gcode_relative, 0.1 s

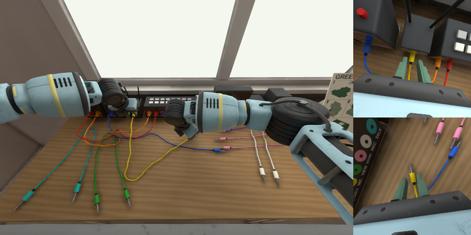R 532 -67 43, 25 -34 -91, -80 -60 0, 24. L 638 232 80, 44 0 -90, 1 -100 0, 26. Base. Head 0 46. Camera 190 0 505, 70 0 -72, 0 -100 0

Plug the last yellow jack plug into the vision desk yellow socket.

T1 G91 G1 X-0.3 Y0.0 Z-4.7
T2 G91 G1 X-18.6 Y-0.4 Z8.5
